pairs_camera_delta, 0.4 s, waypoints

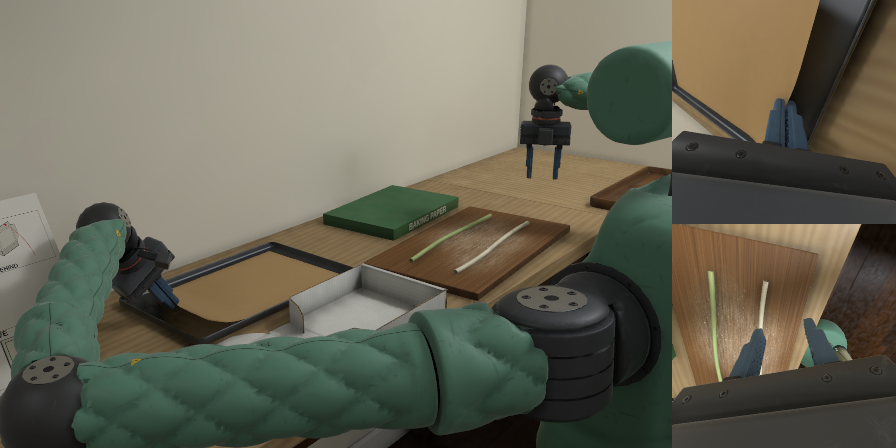R 488 -120 1664, 2 95 32, 97 6 -25, 48. L -312 144 1323, 38 66 65, -56 73 -40, 2. Camera 599, -2 -95 -32

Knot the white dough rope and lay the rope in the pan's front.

R: position x=-6 y=+5 z=+33 rotation rx=+0.7 ry=+16.3 rz=+5.8 grip=-16 | L: position x=-9 y=-21 z=-23 rotation rx=-0.1 ry=-0.1 rz=+0.1 grip=+17
